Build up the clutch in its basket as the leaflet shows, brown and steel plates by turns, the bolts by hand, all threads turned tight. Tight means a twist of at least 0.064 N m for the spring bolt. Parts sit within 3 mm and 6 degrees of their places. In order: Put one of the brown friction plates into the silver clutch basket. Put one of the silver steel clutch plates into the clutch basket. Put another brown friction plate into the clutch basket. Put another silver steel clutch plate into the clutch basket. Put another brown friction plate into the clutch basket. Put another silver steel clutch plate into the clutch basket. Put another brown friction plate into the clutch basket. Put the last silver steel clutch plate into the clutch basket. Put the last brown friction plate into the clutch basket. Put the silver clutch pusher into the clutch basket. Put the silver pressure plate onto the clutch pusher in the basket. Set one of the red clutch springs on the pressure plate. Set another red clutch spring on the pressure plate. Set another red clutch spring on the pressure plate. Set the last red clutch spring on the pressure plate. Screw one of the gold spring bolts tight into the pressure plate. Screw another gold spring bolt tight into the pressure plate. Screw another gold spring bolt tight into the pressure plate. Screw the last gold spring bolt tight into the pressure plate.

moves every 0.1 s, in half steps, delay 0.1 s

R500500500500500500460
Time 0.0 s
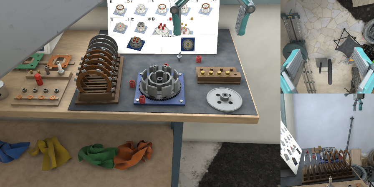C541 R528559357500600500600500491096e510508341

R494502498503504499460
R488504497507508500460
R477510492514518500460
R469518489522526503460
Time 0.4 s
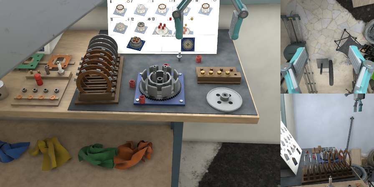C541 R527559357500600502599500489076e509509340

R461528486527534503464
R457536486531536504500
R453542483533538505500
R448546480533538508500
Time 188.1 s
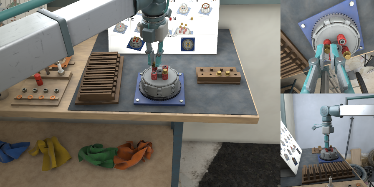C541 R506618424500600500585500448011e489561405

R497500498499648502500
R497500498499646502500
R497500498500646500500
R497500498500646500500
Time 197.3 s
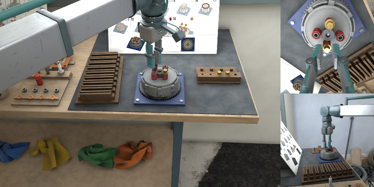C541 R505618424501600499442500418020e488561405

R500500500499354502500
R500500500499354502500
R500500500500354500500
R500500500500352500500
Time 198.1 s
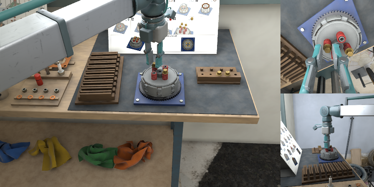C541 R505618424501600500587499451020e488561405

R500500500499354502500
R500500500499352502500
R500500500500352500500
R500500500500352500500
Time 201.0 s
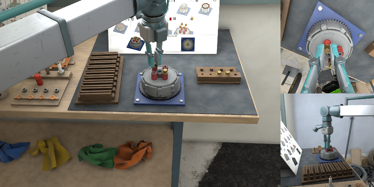C541 R506618424500600500592500538011e489561405

R499500497498646499500
R498500499498646499500
R498500499499646502500
R498500499500648500500
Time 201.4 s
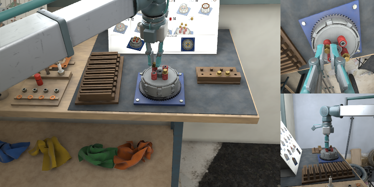C541 R506618424500600500590500457011e489561405

R498500499500648500500
R497500498500648500500
R497500498500648500500
R497500498500646500500
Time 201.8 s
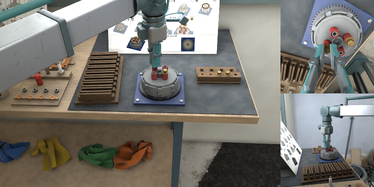C541 R506618424500600500528500404011e489562405

R498500499500646500500
R497500501500646500500
R497500501500648500500
R497500501500648500500
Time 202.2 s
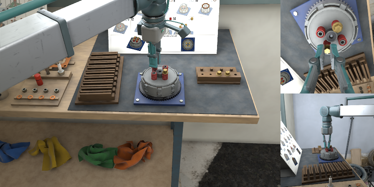C541 R506618423500600500448500415011e489562405

R497500501500648500500
R497500501500646500500
R497500501500642500500
R497500501500624500500
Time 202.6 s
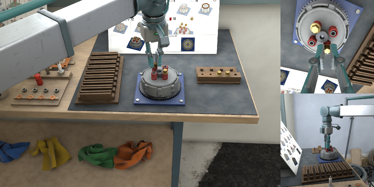C541 R506618423500600499402500481011e489562405

R499500502500600500510
R499500502500564500509
hold
hold
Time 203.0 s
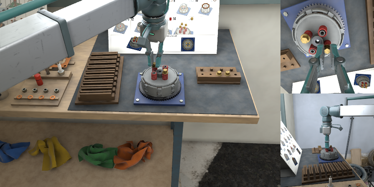C541 R505618423500600500406500535013e489562405

R500500500
hold
R500500500500492500500
R500500500500454500500
R500500500500408500500
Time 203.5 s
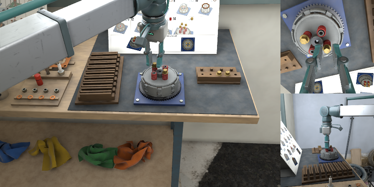C541 R505618423500600500407500536020e489562405

R500500500500372500500
R500500500500358500500
R500500500502354501500
R500500500502354501500
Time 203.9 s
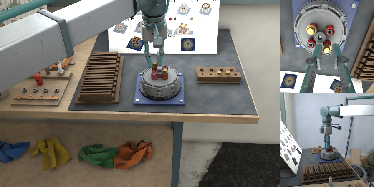C541 R505618423500600499403500478020e489562405

R500500500500354500500
R500500500500354500500
R500500500500352500500
R500500500500352500500
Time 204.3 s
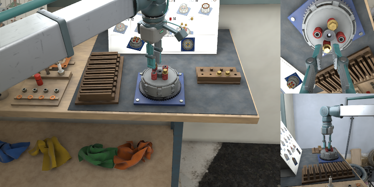C541 R505618423500600500451500413020e488562405

R500500500500352500500
R500500500500354500500
R500500500500354500500
R500500500500354500500
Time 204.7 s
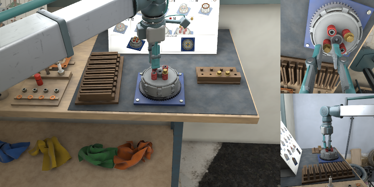C541 R505618423500600500532500405020e488562405

R500500500500352500500
R500500500500352500500
R500500500500352500500
R500500500500354500500
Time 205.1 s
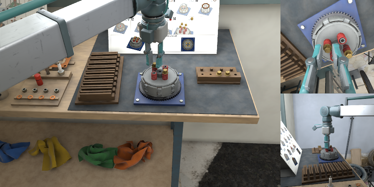C541 R505618423500600500592500460020e488562405

R500500500500354500500
R500500500500354500500
R500500500500352500500
R500500500500352500500
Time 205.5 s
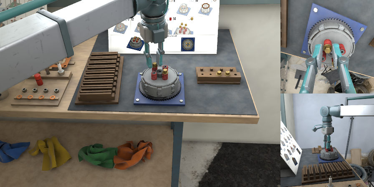C541 R505618423500600500591500541020e488562405

R500500500500352500500
R500500500500356500500
R500500500500376500500
R500500500500400500500
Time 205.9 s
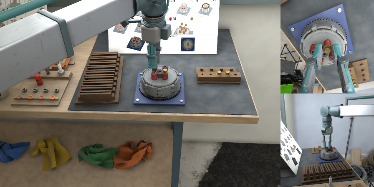C541 R505618423500600500530500595020e489562405

R500500500500438500500
hold
R500500500500490500500
R500500500500498500480
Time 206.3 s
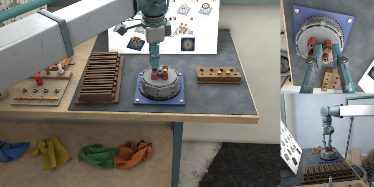C541 R505618423500600500486500599020e489562405

hold
hold
hold
hold
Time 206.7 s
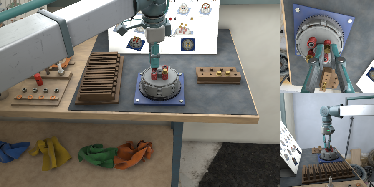C541 R505618423500600500485500599012e489562405

hold
hold
hold
R500500500500546500500
R500500500500592500500
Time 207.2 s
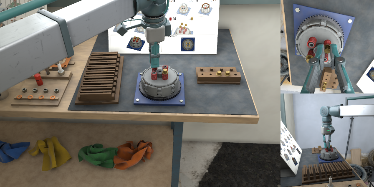C541 R505618423500600500485500599011e489562405

R500500500500632500500
R500500500500644500500
R500500500500646500500
R500500500500646500500
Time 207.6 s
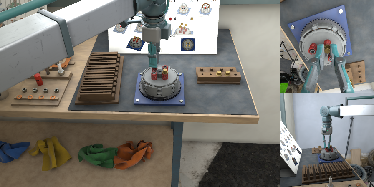C541 R505618424500600500544500590011e489562405

R500500500500646500500
R498500499500648500500
R498500499499648502500
R498500499499648502500
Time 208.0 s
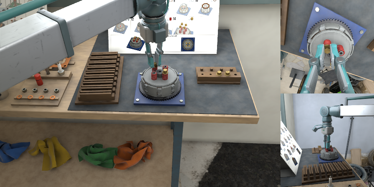C541 R506619424500600500596500528011e489562405

R498500499499646502500
R498500499500646500500
R498500499500646500500
R498500499500648500500
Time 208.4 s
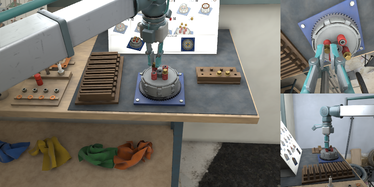C541 R506619424500600500585500448011e489562405

R498500499499648502500
R498500499499648502500
R498500499500646500500
R498500499500644500500
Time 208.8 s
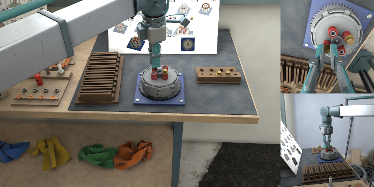C541 R506619424500600500518500402011e489562405

R497500501500628500500
R497500501500604500500
R497500501500566500500
hold
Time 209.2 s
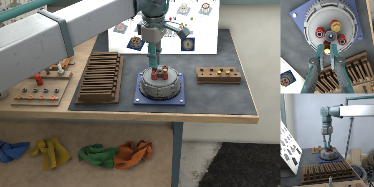C541 R506619423500600500447500415011e489562405

hold
hold
hold
R498500499500502500510
R498500499500502500508
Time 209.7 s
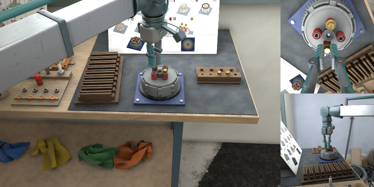C541 R506619424500600500436500423012e488562405

hold
R500500500
R502500501500494500500
R502498501499454502500
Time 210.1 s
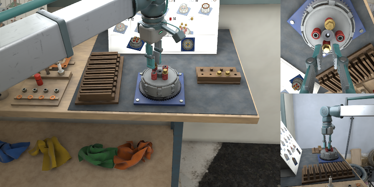C541 R505619423500600500435500424020e488562405

R500498500499410502500
R500496500499374502500
R500496500500358500500
R500496500500354500500
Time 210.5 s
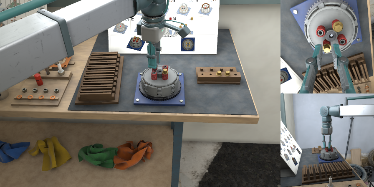C541 R505618423500600499469499405020e489562405

R500496500500352500500
R500496500500354500500
R500496500500352500500
R500496500500354500500
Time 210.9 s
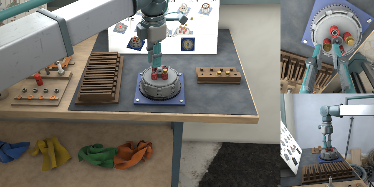C541 R505618423500600500549499413020e488561405

R500494500500360500500
R500478500500396500500
R500464500500434500500
R503464499500458500500
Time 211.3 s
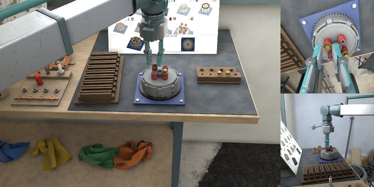C541 R505617423500600500596500473020e488560405

R507476500498462499500
R514492500498458499500
R526500501500456500500
R538506501500454500500
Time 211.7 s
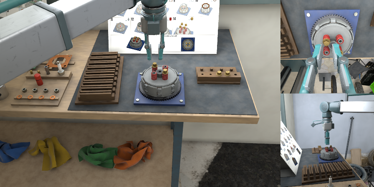C541 R506612423501600500600499497020e489556405

R549510502500454500500
R563516503500454500500
R576520505500454500500
R590524505500454500500
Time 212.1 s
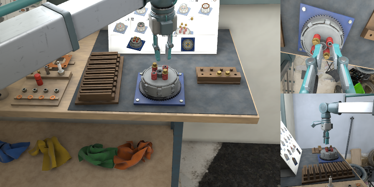C541 R513613424501600500597499524020e496557406

R599526506500454500500
R608526507500454500500
R614528509500452500500
R617530508500452500500
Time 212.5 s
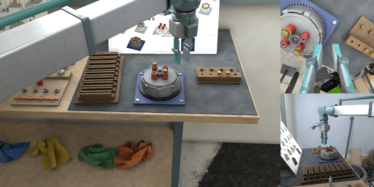C541 R529617425500600500588500548020e511560408

R615532507500454500500
R605530508500454500500
R594528507500458500500
R572526507500464500500
